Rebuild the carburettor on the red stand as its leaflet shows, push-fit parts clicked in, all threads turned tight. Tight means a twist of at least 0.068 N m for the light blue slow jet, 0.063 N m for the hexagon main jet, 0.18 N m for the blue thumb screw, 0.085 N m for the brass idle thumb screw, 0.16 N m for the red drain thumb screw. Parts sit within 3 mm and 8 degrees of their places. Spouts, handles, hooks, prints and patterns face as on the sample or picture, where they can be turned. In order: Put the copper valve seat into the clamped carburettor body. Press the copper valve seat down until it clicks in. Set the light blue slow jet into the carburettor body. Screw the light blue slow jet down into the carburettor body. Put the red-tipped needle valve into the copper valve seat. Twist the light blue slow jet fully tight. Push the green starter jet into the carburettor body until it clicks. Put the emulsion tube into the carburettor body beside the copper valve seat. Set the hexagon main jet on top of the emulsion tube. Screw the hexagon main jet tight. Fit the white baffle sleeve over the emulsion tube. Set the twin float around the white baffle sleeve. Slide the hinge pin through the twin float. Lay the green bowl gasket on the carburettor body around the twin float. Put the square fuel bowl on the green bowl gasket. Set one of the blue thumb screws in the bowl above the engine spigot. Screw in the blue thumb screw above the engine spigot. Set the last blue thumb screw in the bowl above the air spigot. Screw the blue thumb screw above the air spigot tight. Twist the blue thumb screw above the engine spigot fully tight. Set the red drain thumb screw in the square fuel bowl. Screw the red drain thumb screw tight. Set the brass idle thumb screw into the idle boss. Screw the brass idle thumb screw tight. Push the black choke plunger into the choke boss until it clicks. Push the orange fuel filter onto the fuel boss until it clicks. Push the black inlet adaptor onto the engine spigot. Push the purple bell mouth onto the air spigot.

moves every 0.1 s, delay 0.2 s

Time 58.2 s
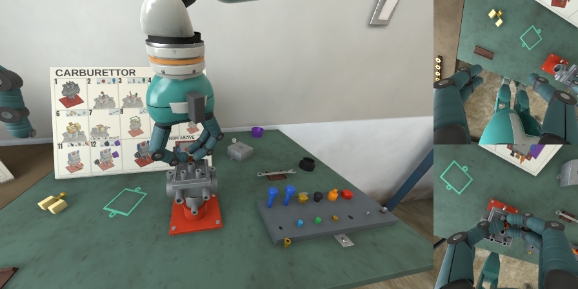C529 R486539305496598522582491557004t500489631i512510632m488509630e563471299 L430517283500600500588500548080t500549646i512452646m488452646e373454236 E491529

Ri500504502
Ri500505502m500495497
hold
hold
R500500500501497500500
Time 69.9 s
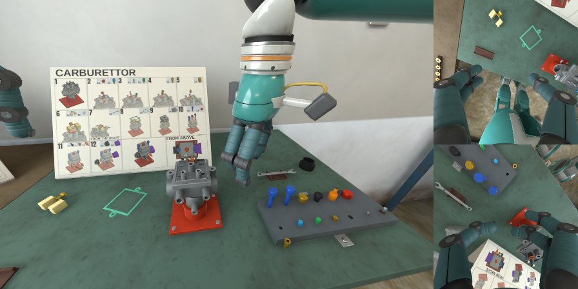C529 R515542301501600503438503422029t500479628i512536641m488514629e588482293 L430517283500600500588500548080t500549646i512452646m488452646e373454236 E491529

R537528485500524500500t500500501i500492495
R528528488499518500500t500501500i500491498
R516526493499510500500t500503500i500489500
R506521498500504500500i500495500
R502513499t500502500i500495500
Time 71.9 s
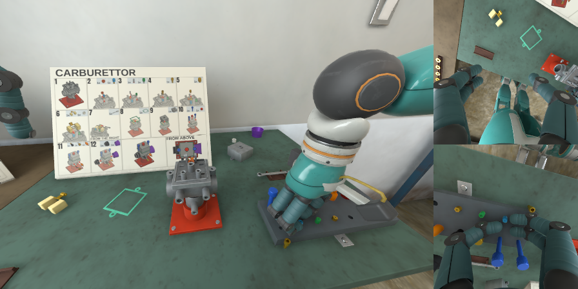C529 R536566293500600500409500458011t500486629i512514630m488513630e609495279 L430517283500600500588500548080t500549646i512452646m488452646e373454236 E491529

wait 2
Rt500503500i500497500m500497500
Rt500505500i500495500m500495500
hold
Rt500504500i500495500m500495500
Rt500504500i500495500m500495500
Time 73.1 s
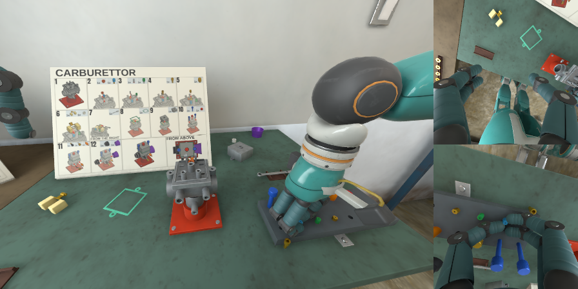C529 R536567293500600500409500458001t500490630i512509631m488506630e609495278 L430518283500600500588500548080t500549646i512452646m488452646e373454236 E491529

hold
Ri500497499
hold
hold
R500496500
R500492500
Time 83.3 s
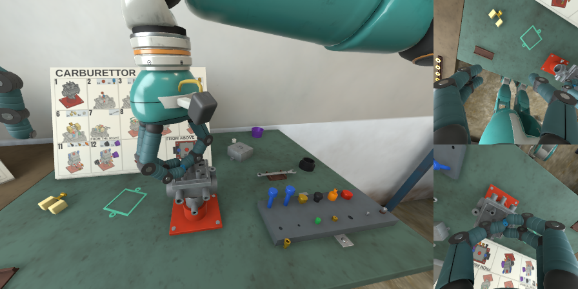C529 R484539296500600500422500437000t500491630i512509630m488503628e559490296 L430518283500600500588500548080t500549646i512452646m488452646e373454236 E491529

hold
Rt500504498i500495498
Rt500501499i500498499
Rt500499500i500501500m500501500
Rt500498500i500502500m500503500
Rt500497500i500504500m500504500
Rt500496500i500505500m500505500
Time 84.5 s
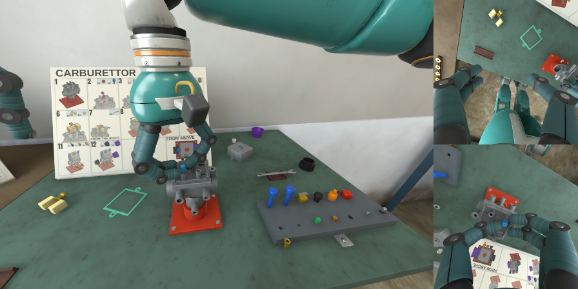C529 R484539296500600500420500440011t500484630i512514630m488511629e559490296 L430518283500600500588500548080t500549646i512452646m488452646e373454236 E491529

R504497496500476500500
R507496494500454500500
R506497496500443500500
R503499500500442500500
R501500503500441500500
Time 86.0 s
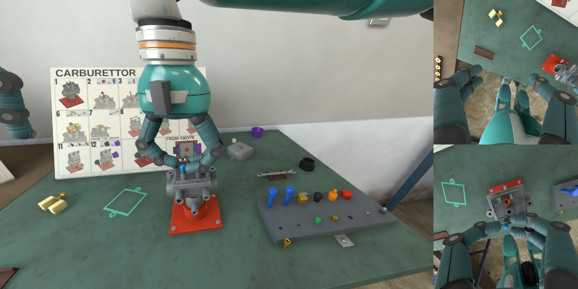C529 R485538296499600500600501504013t500484630i512514631m488514631e561480298 L430518283500600500588500548080t500549646i512452646m488452646e373454236 E491529

R497500498501440500500
R498500498501440500500
R499500497500441500500
R499500497500441500500
R500500497500441500500
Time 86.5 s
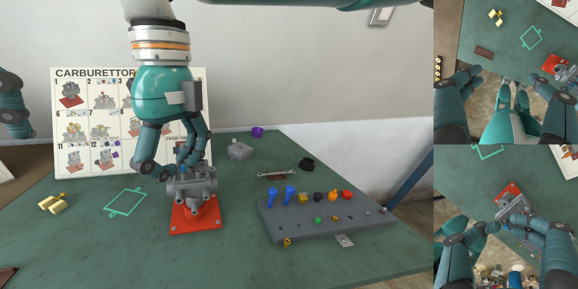C529 R483538296499600500541500591013t500484630i512514631m488514631e559477298 L430518283500600500588500548080t500549646i512452646m488452646e373454236 E491529

R501500497500441499500
R501500498500442499500
R501500498500442500500
R502500498500445500500
R502500499500465500500
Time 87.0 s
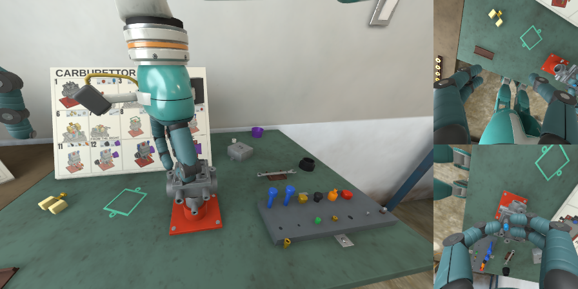C529 R484538294500600499438501578013t500484630i512514631m488514631e559475298 L430518283500600500588500548080t500549646i512452646m488452646e373454236 E491529

R501500500500487500500
R500500500
hold
Rt500505500i500496500m500496500
Ri500495500m500495500
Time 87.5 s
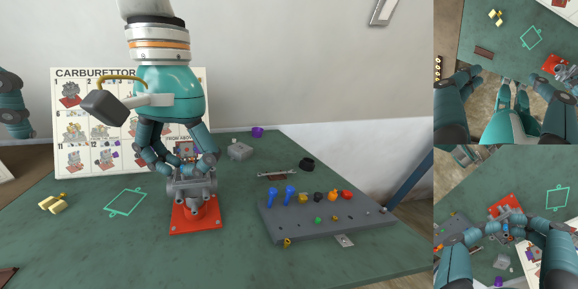C529 R484538294500600500406500535013t500484630i512514631m488514631e559474299 L430518283500600500588500548080t500549646i512452646m488452646e373454236 E491529

Rt500505500i500495500m500495500
Rt500504500i500495500m500495500
Rt500504500i500495500m500495500
Rt500499500i500495500m500498500
Rt500505496i500495497m500495497
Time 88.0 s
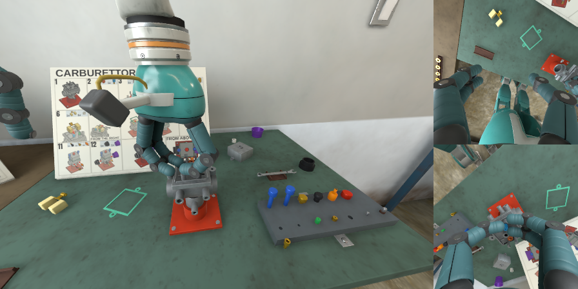C529 R484538294500600500407500536002t500490630i512509631m488509631e559474299 L430518283500600500588500548080t500549646i512452646m488452646e373454236 E491529

Rt500512490i500491493m500489492
R500500500500504500500t500514490i500492493m500488492
R499500501500523500500t500512491i500495496m500489493
R498500502500543500500t500513491i500496498m500487492
R498500503500552500500t500514490i500495498m500485492
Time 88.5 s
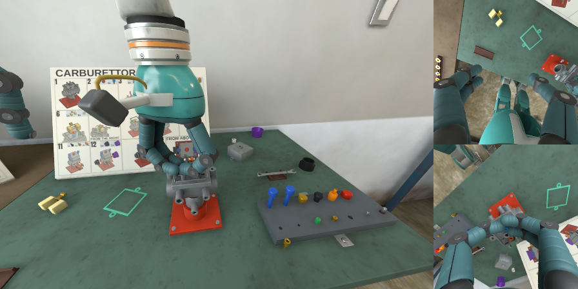C529 R484538294500600499409500542000t500491629i512500626m488509631e559474299 L430518283500600500588500548080t500549646i512452646m488452646e373454236 E491529

R498500503500554500500t500516489i500494497m500484491
R499500503500555501500t500517487i500493495m500482489
R500500503500554501500t500518486i500493495
R501500503500554500500t500519486i500492495m500480488
R501501503500554500500
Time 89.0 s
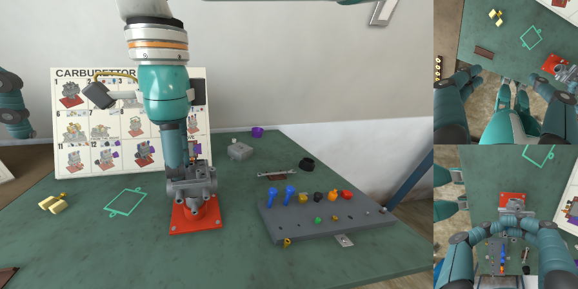C529 R483538295499600500484500599000t500491630i512499627m488509631e559476298 L430518283500600500588500548080t500549646i512452646m488452646e373454236 E491529

R502501503500555500500i500492494
R503501503499554500500
R503501502499555500500i500491494m500479487
R504501501500554500500
R504501500500554500500
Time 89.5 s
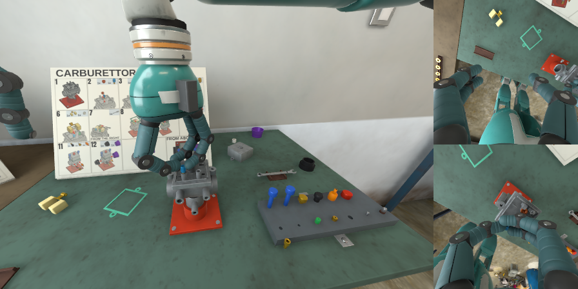C529 R484538296499600500575501566000t500492630i512499627m488510632e559478298 L430518283500600500588500548080t500549646i512452646m488452646e373454236 E491529

R504501499500554500500
R504501498500554500500
R503501497499554500500
R503501497499555500500
R502501496500554500500
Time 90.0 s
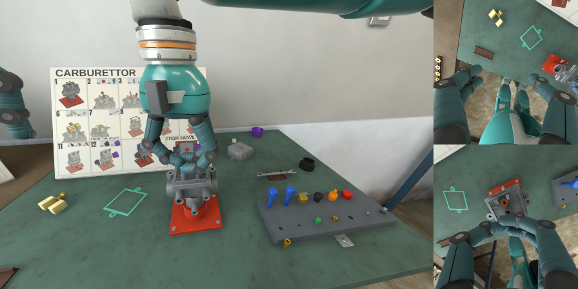C529 R485538297499600501596501471000t500492630i512498628m488510632e561480298 L430518283500600500588500548080t500549646i512452646m488452646e373454236 E491529

R502501496500554500500
R501501495499553500500
R500501495499554500500
R499501495500554500500
R498501495500554500500
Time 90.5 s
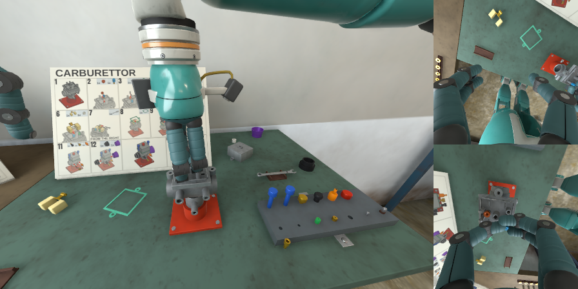C529 R487538296500600500516500401000t500492630i512498628m488510632e562484297 L430518283500600500588500548080t500549646i512452646m488452646e373454236 E491529

R498501496500553501500
R497501496500554501500
R496501497499551500500t500519485m500478486
R497501498499532500500
hold
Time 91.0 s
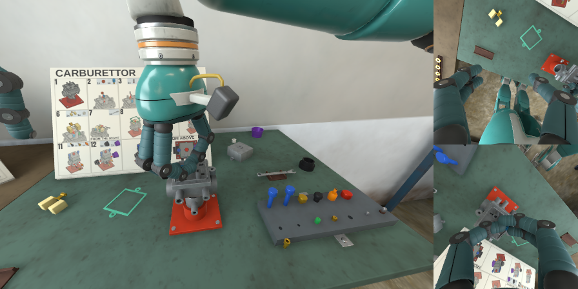C529 R486538294500600500426500433000t500492630i512498628m488510632e561488297 L430518283500600500588500548080t500549646i512452646m488452646e373454236 E491529

hold
hold
R500500500500500500500
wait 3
Rt500512492i500495496m500486492
Rt500502499i500499499m500497499
Rt500499500i500501500m500501500
Rt500497500i500503500m500503500
Rt500496500i500504500m500504500
Rt500494500i500509500m500507500
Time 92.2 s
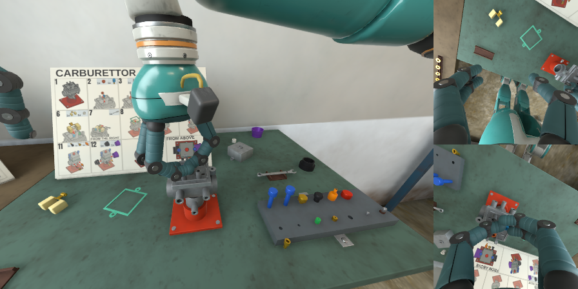C529 R486538294500600500419500441000t500491631i512498628m488510632e561488297 L430518283500600500588500548080t500549646i512452646m488452646e373454236 E491529

Rt500494499i500513501m500505499
Rt500496499i500511502m500502499
Ri500508502
Rm500499499
R500500500500491500500
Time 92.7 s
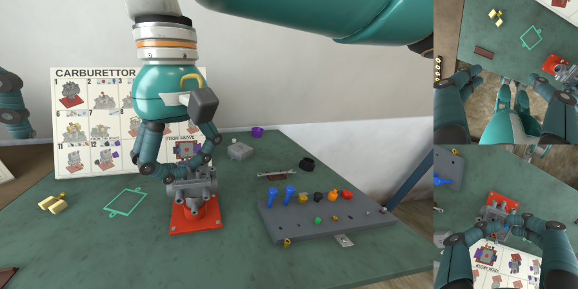C529 R486538294500600500419500441012t500484630i512510629m488516631e561488297 L430518283500600500588500548080t500549646i512452646m488452646e373454236 E491529

R500501501500468500500
R500501502500449500500t500501500m500499500
R501501502500443500500
R501500502500441500500
R501500503500441500500
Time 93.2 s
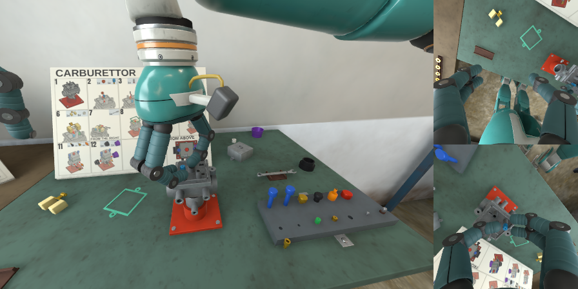C529 R486538294500600500451500413013t500484630i512514630m488515631e561486297 L430518283500600500588500548080t500549646i512452646m488452646e373454236 E491529

R500500503500441500500
R499500503500441500500
R499500503501440500500
R498500502500442500500
R497499501500441500500
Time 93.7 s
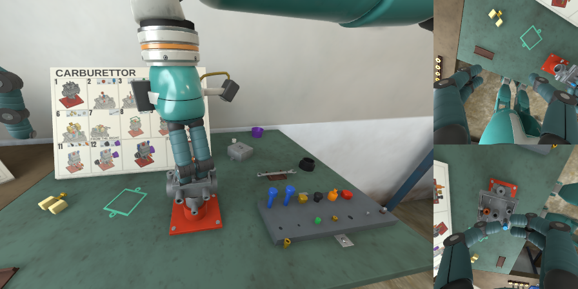C529 R486538296500600500555500417012t500485630i512514630m488514631e561482298 L430518283500600500588500548080t500549646i512452646m488452646e373454236 E491529

R497500501500441500500
R497500501500442500500
R497500500500442500500
R497500499501442500500
R498500499500441500500
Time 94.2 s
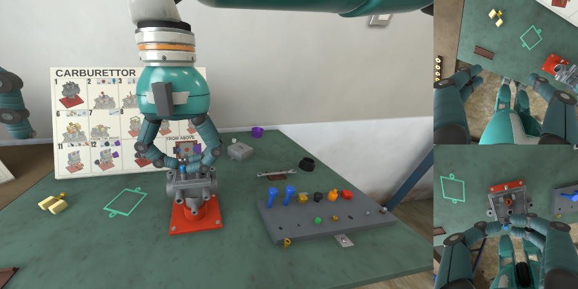C529 R485538296500600500599500511012t500485630i512514630m488514631e560479298 L430518283500600500588500548080t500549646i512452646m488452646e373454236 E491529

R498500498500440500500
R498500498500441500500
R498500497500442500500
R499500497500441500500
R500500497500441500500
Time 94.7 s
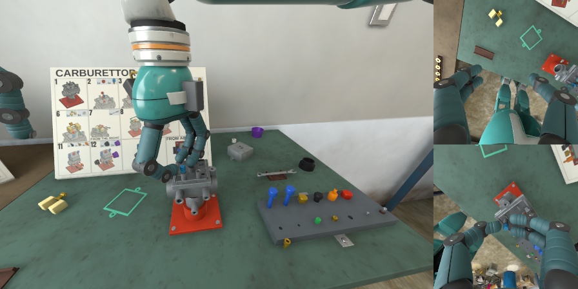C529 R483538296500600500525500597012t500485630i512514630m488514631e559476298 L430518283500600500588500548080t500549646i512452646m488452646e373454236 E491529

R501500497500441500500
R502500497500441500500
R502500498500441500500
R502500499500450500500
R501500499500472500500
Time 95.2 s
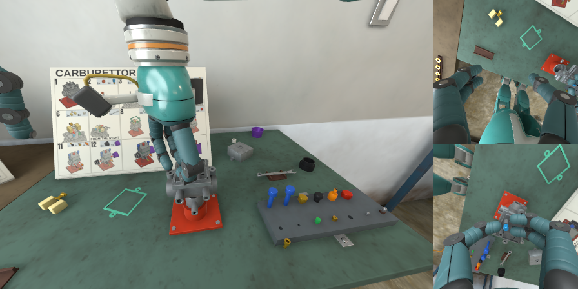C529 R484538294500600499433500574012t500485630i512514630m488514631e559475298 L430518283500600500588500548080t500549646i512452646m488452646e373454236 E491529

hold
hold
Rt500502500i500498501m500497500
Rt500505500i500496501m500495500
Ri500495500m500495500
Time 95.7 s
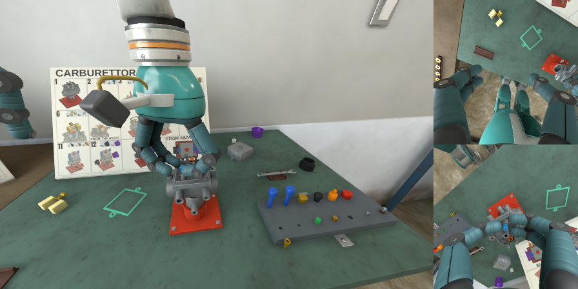C529 R484538294500600499407500536012t500485630i512514630m488514631e559474299 L430518283500600500588500548080t500549646i512452646m488452646e373454236 E491529

Rt500504500i500495500m500495500
Rt500504500i500495500m500495500
Ri500495500m500495500
Rt500501499i500499499m500498499
Rt500508493i500494495m500493494
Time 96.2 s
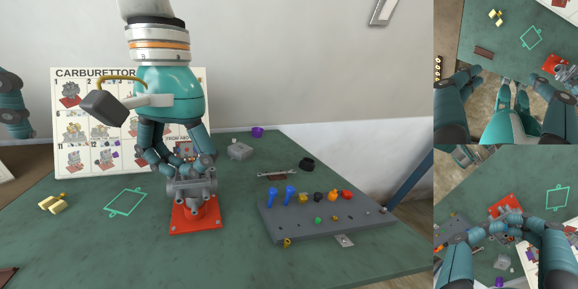C529 R484538294500600499407500536001t500490630i512508631m488509631e559474299 L430518283500600500588500548080t500549646i512452646m488452646e373454236 E491529

Rt500514488i500490492m500487490
Rt500515488
R500499501500501500500t500516489i500492496m500484491
R499499501500518500500
R498500502500540500500t500516488i500493497m500483490
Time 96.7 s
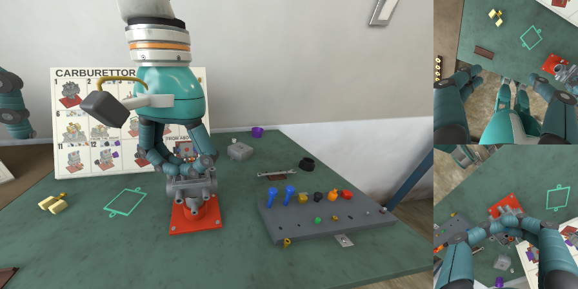C529 R484538293500600499407500536000t500491629i512500626m488509631e559474299 L430518283500600500588500548080t500549646i512452646m488452646e373454236 E491529

R498500503500552500500t500517486i500493495m500481488
R498500503500554500500t500518486i500492495m500480488
R499500504500555500500
R500500504500554500500
R501500503500554500500
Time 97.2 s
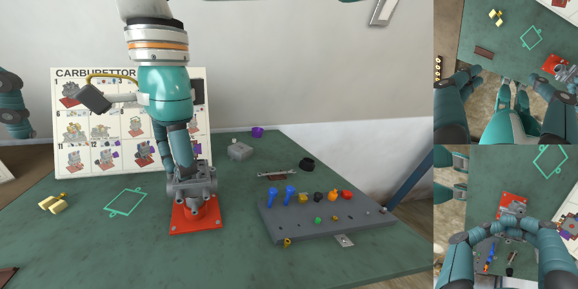C529 R483538294500600499460500592000t500491630i512499627m488509631e559475299 L430518283500600500588500548080t500549646i512452646m488452646e373454236 E491529

R501501503500554500500
R502501503500554500500
R503501502500554500500
R503501501500555500500
R504501501499555500500
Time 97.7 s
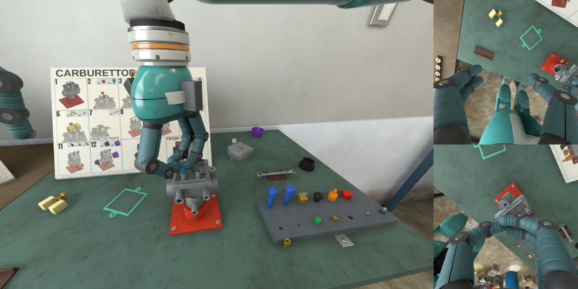C529 R483538296499600500556500583000t500492630i512499627m488509632e559477298 L430518283500600500588500548080t500549646i512452646m488452646e373454236 E491529

R504501500499554500500
R504501499500554500500
R504501498500554500500
R503501497500555500500
R503501497500555500500
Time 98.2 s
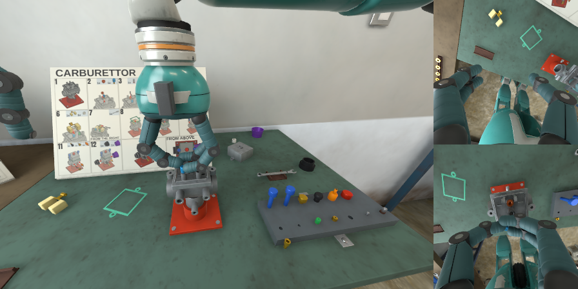C529 R485538297499600500600501495000t500492630i512499627m488509632e560479298 L430518283500600500588500548080t500549646i512452646m488452646e373454236 E491529

R502501496500554500500
R501501496499553500500
R501501495499554501500
R500501495500554501500
R499501495500554500500
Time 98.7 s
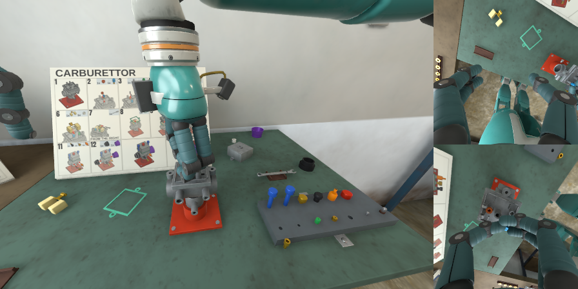C529 R486538296500600500548500412000t500492630i512499627m488509632e561481298 L430518283500600500588500548080t500549646i512452646m488452646e373454236 E491529

R498501495499555500500
R497501496500554500500
R497501496500553500500
R496501497500552501500
R497501498500536501500
